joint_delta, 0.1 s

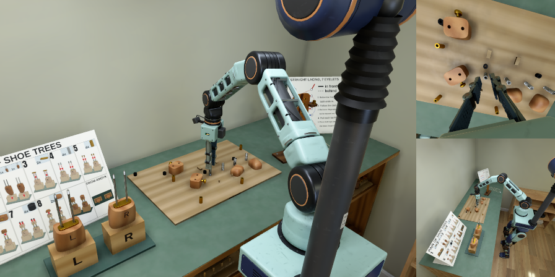R joints 19 54 7 76 -7 51 -40, 612 -155 73, 0 1 -100, 49 -87 -1, 26. Torso joints 438. Base. Camera -309 594 811, 69 -55 -47, -61 -79 3

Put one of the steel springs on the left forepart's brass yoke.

R499518498500498480501500 B500500500
